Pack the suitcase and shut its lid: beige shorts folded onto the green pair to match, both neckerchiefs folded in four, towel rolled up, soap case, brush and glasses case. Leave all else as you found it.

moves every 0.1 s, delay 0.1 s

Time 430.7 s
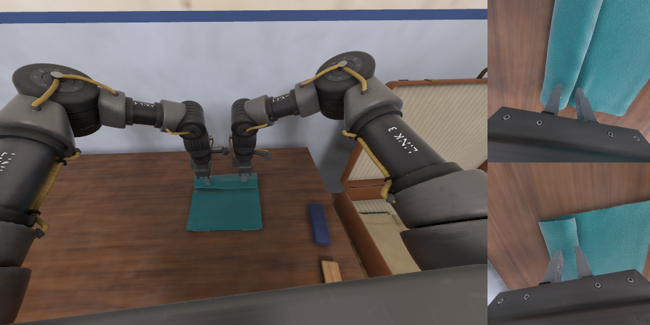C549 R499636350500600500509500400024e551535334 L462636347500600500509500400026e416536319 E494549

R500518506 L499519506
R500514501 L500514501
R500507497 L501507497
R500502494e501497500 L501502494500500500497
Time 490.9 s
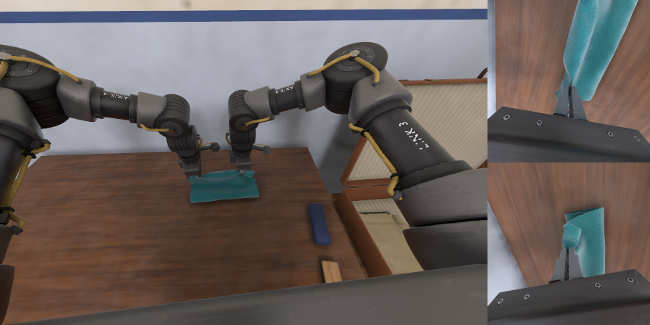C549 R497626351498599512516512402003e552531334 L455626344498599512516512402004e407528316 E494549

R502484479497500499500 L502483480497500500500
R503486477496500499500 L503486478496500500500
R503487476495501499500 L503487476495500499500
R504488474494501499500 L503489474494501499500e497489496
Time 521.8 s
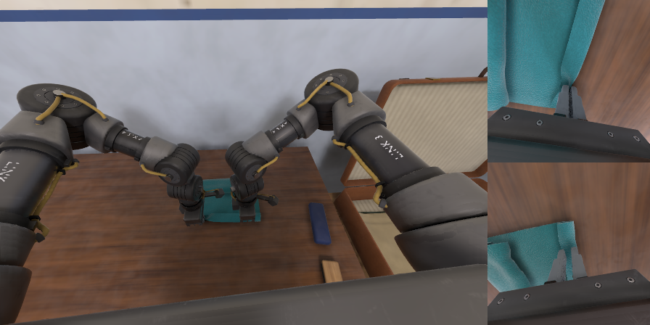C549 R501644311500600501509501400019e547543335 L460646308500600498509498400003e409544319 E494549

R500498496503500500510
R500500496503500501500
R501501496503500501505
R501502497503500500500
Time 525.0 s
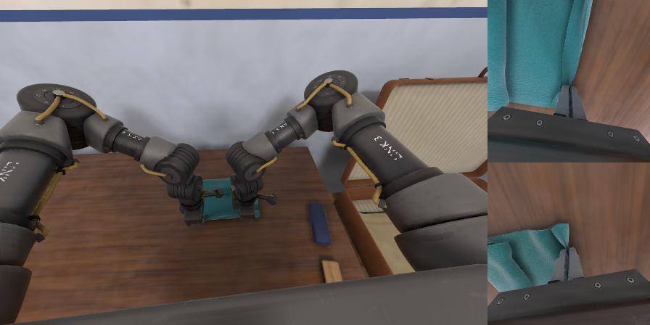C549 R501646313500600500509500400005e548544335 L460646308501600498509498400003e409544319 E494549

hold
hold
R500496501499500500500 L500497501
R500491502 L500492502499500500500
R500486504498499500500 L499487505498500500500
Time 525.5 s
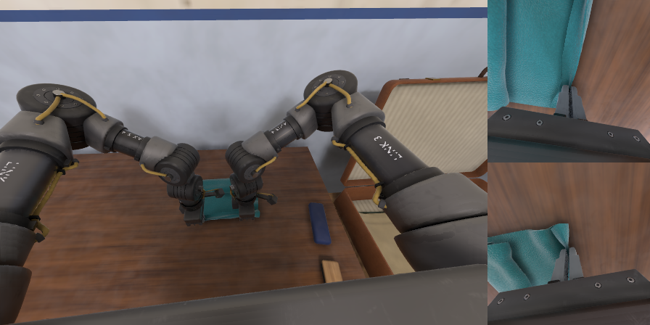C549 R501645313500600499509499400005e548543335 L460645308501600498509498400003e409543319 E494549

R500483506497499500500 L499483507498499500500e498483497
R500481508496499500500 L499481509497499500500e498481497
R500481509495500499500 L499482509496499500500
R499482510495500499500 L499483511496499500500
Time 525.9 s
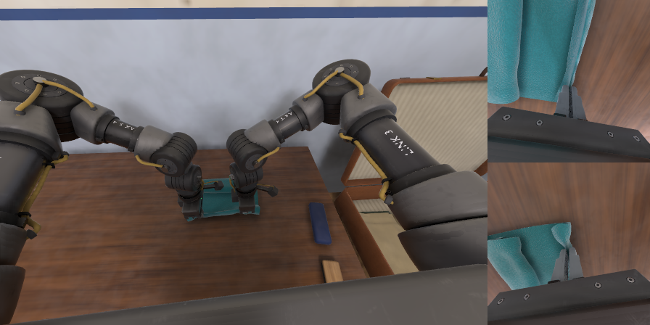C549 R501638315500600496510496401005e551538335 L460638311501600495510495401003e408537318 E494549

R499484511495500499500 L499483512496500500500
R499484513495500500500 L499484513495500500500
R499485514495500500500 L499485513495500500500
R499486515496500499500 L499486515496500500500
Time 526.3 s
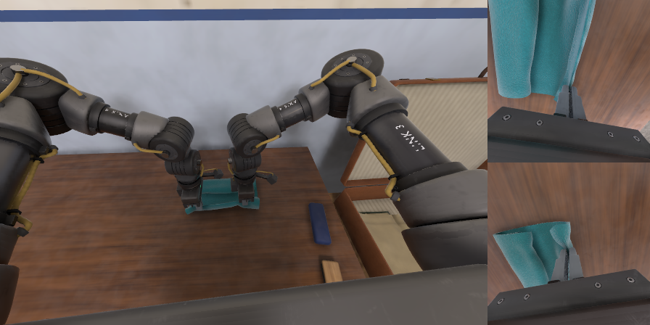C549 R500632320501599489510489401005e553534334 L460632315501599489510489401003e407532316 E494549

R498487516496500499500 L498487516496500499500
R498489517496500499500 L498489517496500499500
R498490518496500500500 L498490518496500500500
R499493519496500500500 L499493519497500500500
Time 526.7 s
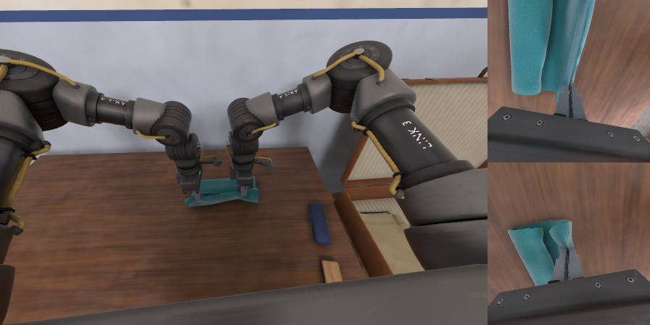C549 R500627326502599483510483402005e554531334 L459627322502599483510483402003e406529316 E494549

R499495519496500500500 L499495519497500500500
R499498520496499499500e490497498 L498497520497500500500
R498499520497499499500 L497499520496500500500
R498500520497500499500 L497501520496500500500
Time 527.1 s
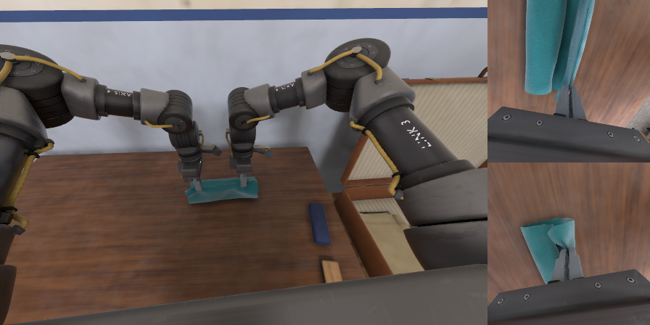C549 R499625334502597478510478403005e551530333 L458624330502598479510478403003e409528316 E494549

R498500520497500500500 L498501520497500500500e516501504
R499501520497500500500 L499501520497500500500e517501504
R499502520497500500500 L499502520497500500500e516503504
R498505520497500499500 L498505519e516505504
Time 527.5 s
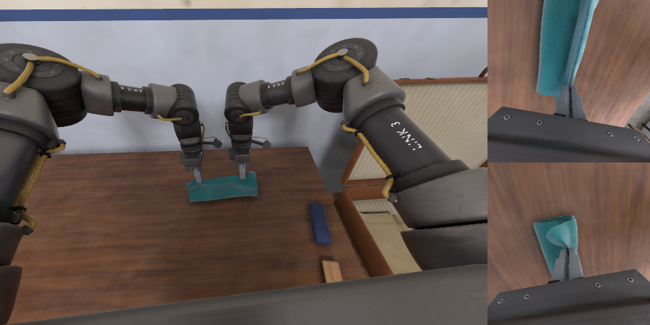C549 R498624342503596474510473404005e546530332 L457624338503596474510473404003e415529318 E494549

R498507519498500499500 L498507519498500500500
R498510518498500499500 L498510519498500500500
R499512517498500500500 L498511517498500500500
R499513516 L499513516
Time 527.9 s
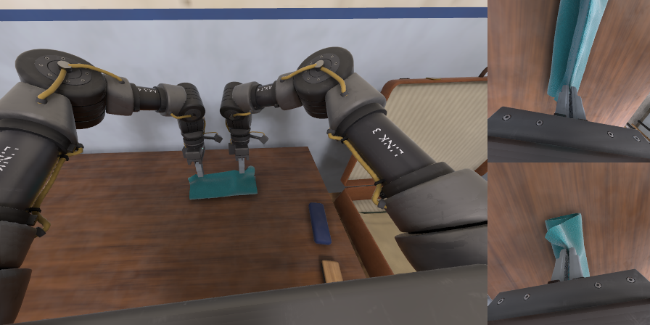C549 R497627350504595470510470405005e538534331 L457627346503595470510470405003e422532320 E494549

R499513515 L498514515
R499512511 L499512511
R499510507 L499510507
R500506503
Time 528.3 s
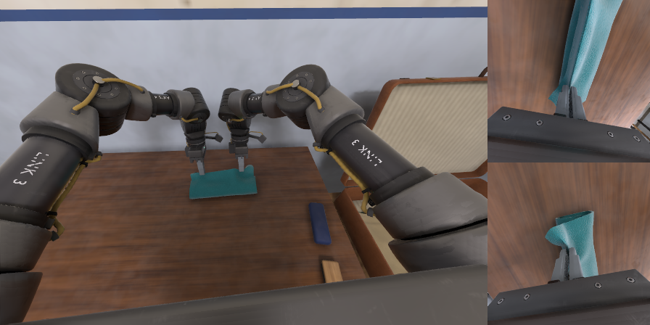C549 R497632356503595469510469406005e531540330 L456632352503595469510469405003e429537321 E494549

L500502501
hold
hold
hold
hold
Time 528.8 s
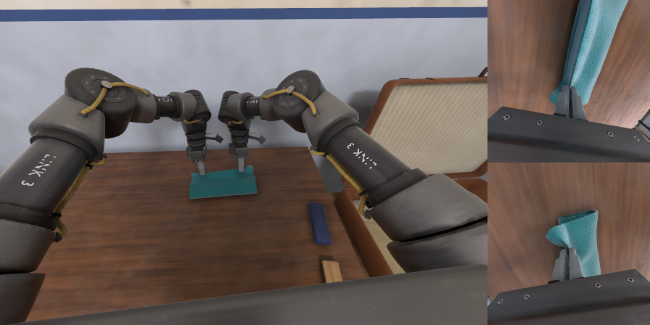C549 R496634357503595469510469405005e530542330 L456634353503595470510469405003e430538321 E494549

R500502500 L499502500
R500504501 L499504501
R500506501 L499506501
R500506501 L500506501
R500506501 L500505501
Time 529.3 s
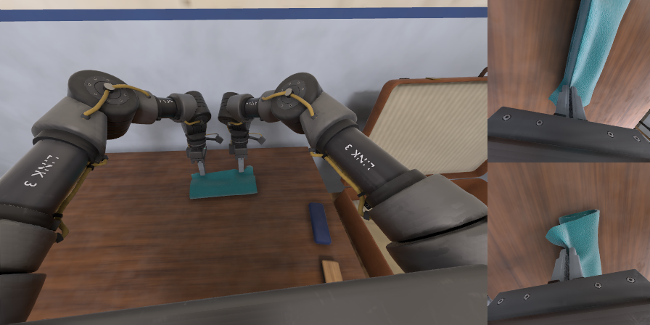C549 R496635358503595469510469405005e530543330 L456635353503595470510469405003e430540322 E494549

R500505501500500500510 L499505501500500500510
R500504502500500500504 L499504502500500500505
R500503503500500500506 L499503503500500500511
R499502503 L501502503
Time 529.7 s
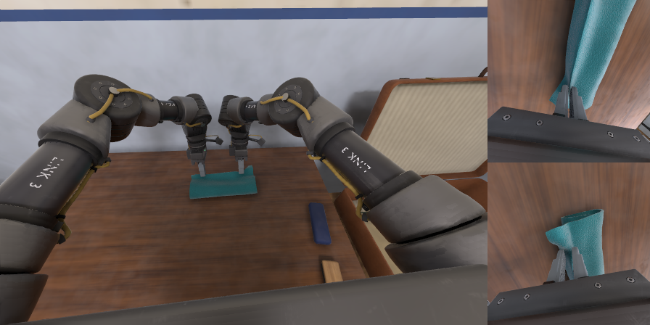C549 R496637358503595469510469405015e529545329 L455637354503595470510469405006e431541322 E494549

R500502503500500500513 L500502503500500500514
R500502503 L500502503
R500502504500500500506 L500502503500500500505
R500501503 L500502504
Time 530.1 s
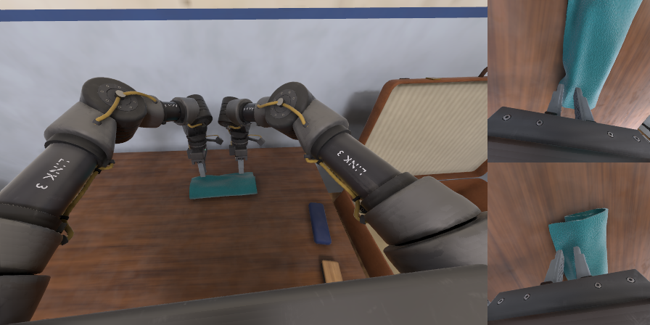C549 R496638359503595469510469405020e527547329 L455638355503595469510469405020e433543322 E494549

R499501503500500500505 L500501504500500500505
R500502503 L500501503
R499502503500500500505 L499502503500500500506
R500502504 L499502503
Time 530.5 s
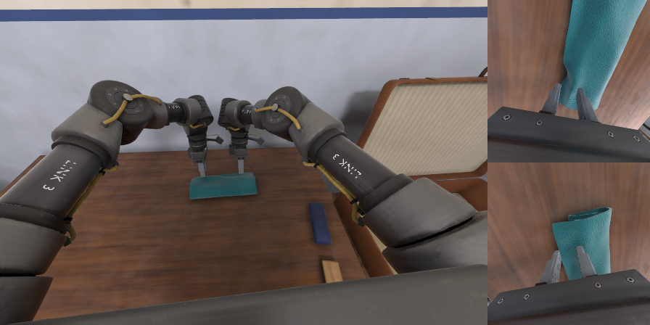C549 R496639361503595469510469406031e525548328 L455639356503595469510469405030e435544322 E494549

R500502503 L500502503
hold
hold
hold
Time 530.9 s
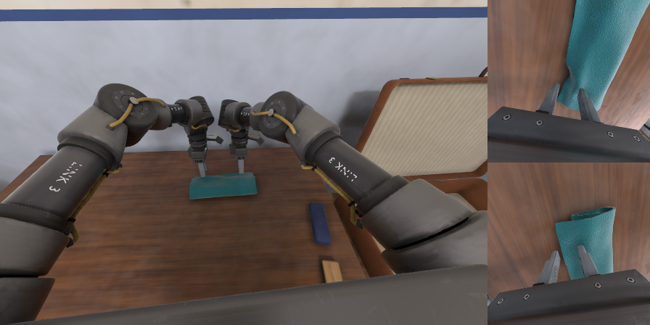C549 R496640362503595469510469406036e524550327 L455640358503595469510469405036e436545322 E494549

R501495500 L501495500500500500503
R503491500501501502503 L502490499500501500512
R506487500502502503500 L505487498
R510485500502502505509 L507487497500501500515
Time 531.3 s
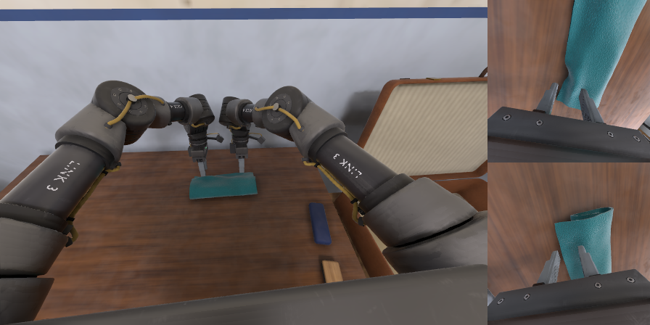C549 R497637362501595470510470405039e526548328 L456637357503595469509469405048e437544322 E494549

R513486499503502506500 L509489497499500500500
R515489498503502508506 L510493497498500500510
R518490497504502508500 L512495498498500500500
R520492496504502508506 L514496498498500500509
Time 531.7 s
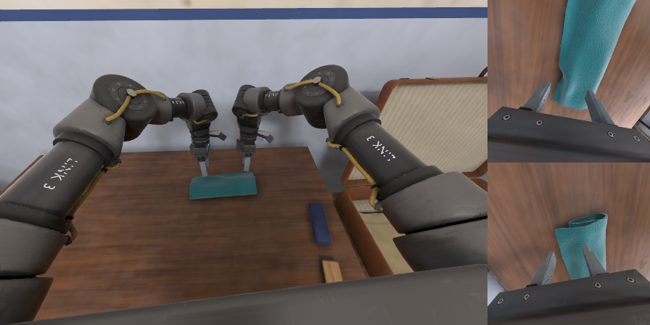C549 R502632362492596474509475404051e543541333 L459633356503595468509468406067e438541322 E494549

R521493494504502508500 L515496498498500500500
R521494494503502509508 L514498498498500500509
R521495494503501509500 L514499497498500500500
R520497494503501510510 L515500497498500500510
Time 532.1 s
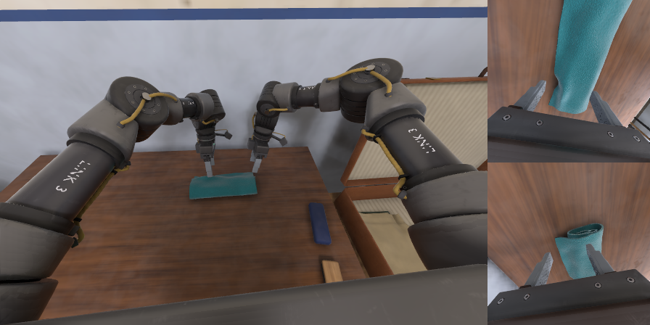C549 R510630360480596480509481402065e566538336 L465632356503594465509465407085e444542322 E494549

R519498493503502510500e549502493 L515501497498500500500
R519498493503502511509e550502490 L516502496498500499509
R519497492503501511500e550504488 L516503496
R519498492503501511508 L514503496499500500506
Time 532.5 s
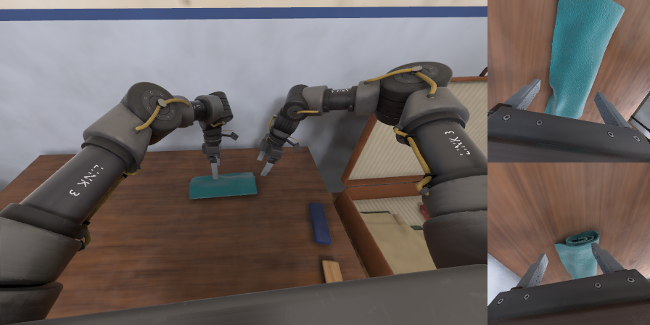C549 R518628357466593485510488401084e586538333 L471632354504593463508462408104e451543321 E494549

R517498492504501512500 L511504497
R516499491504501512505 L508507497499500500500
R514500491504501513500 L504512498
R512502492503501513503 L502518497
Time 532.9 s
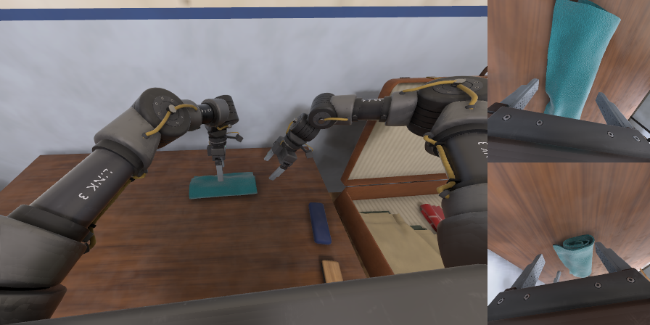C549 R525628354451587490510495401097e604542327 L476634353503592461509461408110e455546320 E494549

R508503493503500511500 L501518498
R506503495502500508500 L500514499
R503502497501500505500 L500507500
R501500499 L500503500
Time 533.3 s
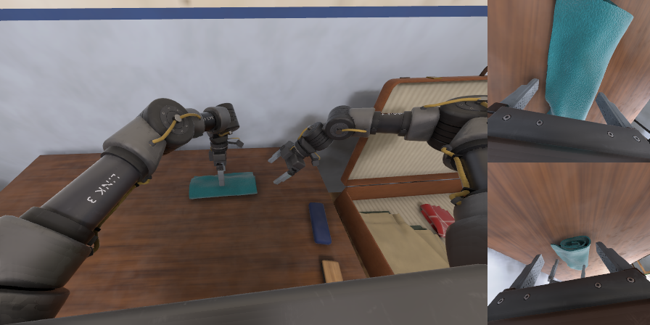C549 R528629351440579494510499400100e616548320 L476641353503592461509461408110e456551320 E494549

hold
hold
hold
L500500498
L500500495
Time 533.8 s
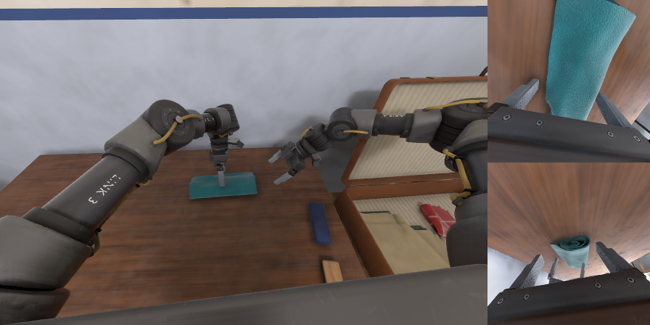C549 R529629351439579494510500400100e618549320 L476641353503592461509461408110e456552320 E494549

L500500491
L500500489
L501500488
L501501488502500500500
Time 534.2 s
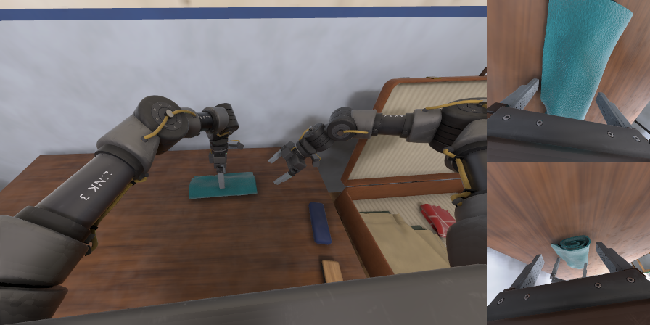C549 R529629351439579494510500400100e617549320 L476641350503592462509462408110e452550321 E494549

L501502487503500501500
L501502488505500500500
L501503491506500500500
L501504494508500500500
